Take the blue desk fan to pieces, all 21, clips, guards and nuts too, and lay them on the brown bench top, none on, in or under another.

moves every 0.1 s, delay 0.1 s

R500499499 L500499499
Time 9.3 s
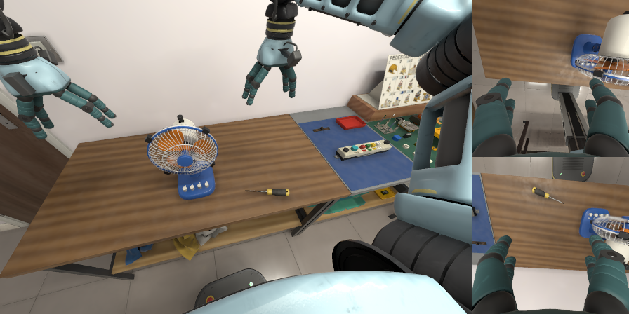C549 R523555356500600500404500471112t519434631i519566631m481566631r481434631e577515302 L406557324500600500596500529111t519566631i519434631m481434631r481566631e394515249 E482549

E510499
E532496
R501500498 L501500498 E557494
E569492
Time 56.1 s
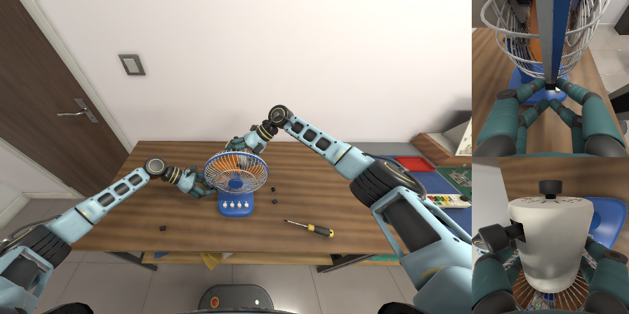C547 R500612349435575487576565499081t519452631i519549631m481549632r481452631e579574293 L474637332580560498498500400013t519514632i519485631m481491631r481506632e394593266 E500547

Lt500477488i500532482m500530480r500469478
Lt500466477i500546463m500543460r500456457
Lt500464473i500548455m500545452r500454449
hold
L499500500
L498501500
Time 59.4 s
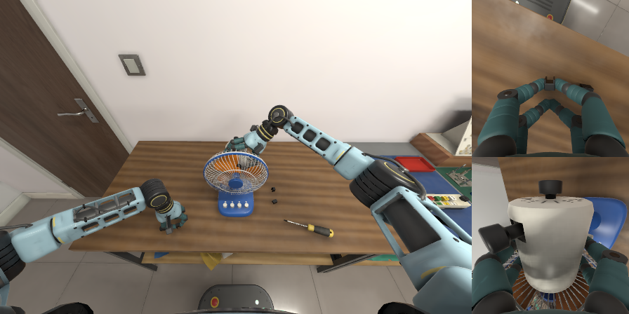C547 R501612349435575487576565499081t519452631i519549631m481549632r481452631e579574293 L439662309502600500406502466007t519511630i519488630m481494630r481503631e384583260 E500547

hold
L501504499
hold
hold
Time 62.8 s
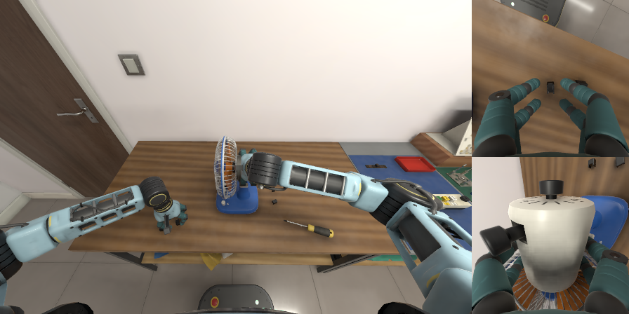C547 R508611339488575565499566425081t518453631i519551631m481550632r481453632e589581285 L438657309499600500405500468029t519523631i519477631m481477631r481523631e383582259 E500547

Ri500433476
R498502498
hold
hold
hold
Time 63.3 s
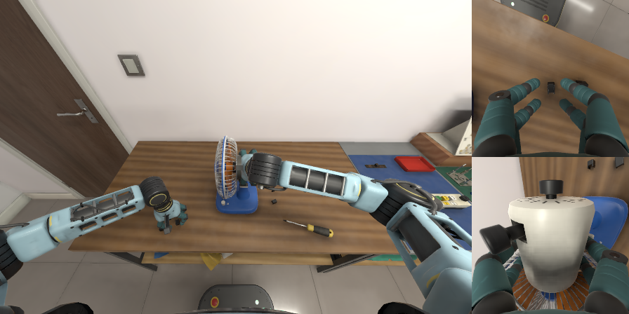C547 R508611339488575565498566424081t518453631i519550631m481550632r481453632e588581285 L438657309499600500405499468029t519523631i519477631m481477631r481523631e383582260 E500547

hold
L498500499
L497500499
hold
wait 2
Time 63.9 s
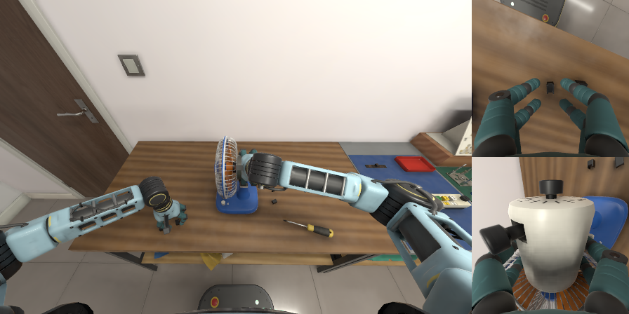C547 R509611339488575565498566425081t518453631i519550631m481550632r481453632e588581285 L438657309499600500405499468029t519523631i519477631m481477631r481523631e383582260 E500547

hold
Lt500503500i500498501m500498501r500503500
Lt500513503i500487503m500487503r500513503
Lt500528503i500472503m500472503r500528503
Lt500535500i500463500m500463500r500537500
Lt500530497i500468497m500468497r500532497
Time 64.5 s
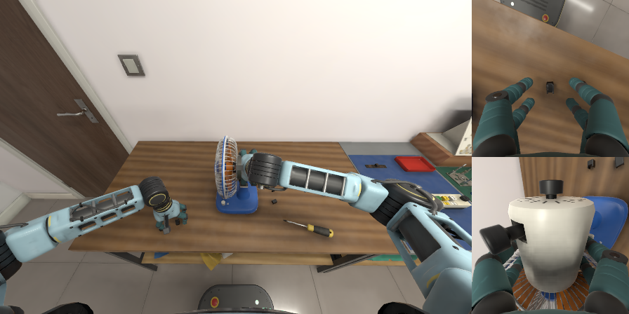C547 R508611339488575565498566424081t519453631i519550631m481550632r481453632e588581285 L438657309499600500405499468054t519536634i519466634m481466634r481534634e383582260 E500547

hold
hold
hold
hold
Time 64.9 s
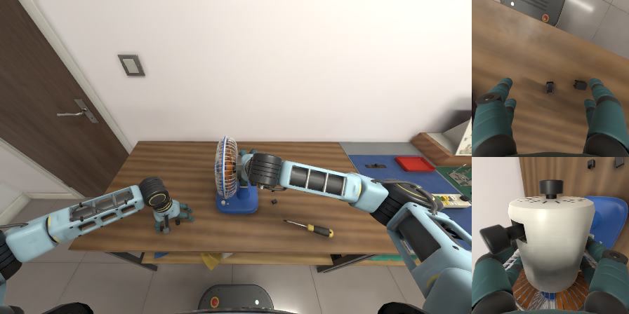C547 R508611339488575565498566424081t519453631i519550631m481550632r481453632e588581285 L438657309499600500405499468111t519566631i519435631m481435631r481565631e383582260 E500547

L506489506499491489500t500489500i500512500m500512500r500489500
L513478514498483478500t500488500
L518470521496477469500t500490500i500511500m500512500r500489500
L520468523494475466500t500490499i500510499m500511499r500490499
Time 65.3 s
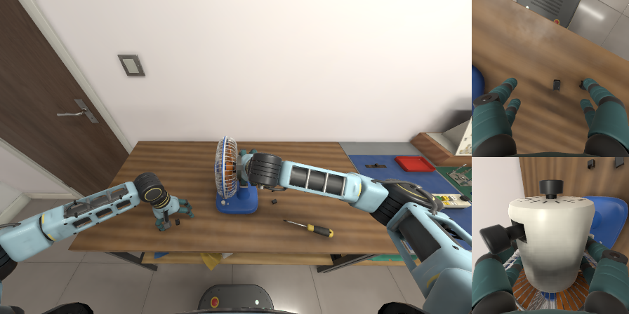C547 R508611339488575565498566424081t519453631i519550631m481550632r481453632e588581285 L441653311513599499410511457095t519555632i519444632m481445631r481556632e382581259 E500547

L520467524492475466500t500490500i500511499m500511498r500490500
L521467524490475466500t500490495i500511494m500512492r500489496
L521467524487477466500t500488487i500513487m500515485r500489489
L521467524485478465500t500490488i500506491m500506491r500486485
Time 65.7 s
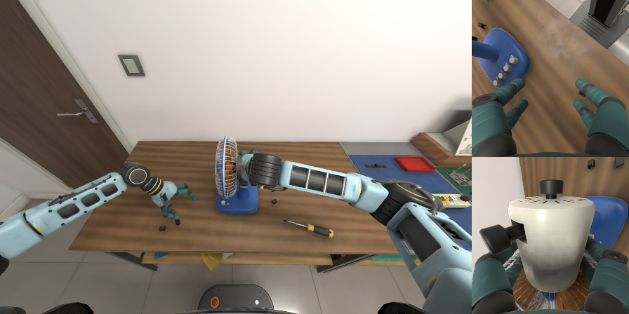C547 R509611339488575565498566425081t519453631i519550631m481550632r481453632e588581285 L449642319550587498436535432070t519543629i519457628m481458627r481544630e380579257 E500547

L521467524483480465500t500495492i500505492m500505492r500495491
L521468523481482465500t500495494i500506493m500504495r500495493
L522469523479484466500t500498500i500505499m500504499r500498500
L522469523478486466500t500491497i500515496m500514496r500486496
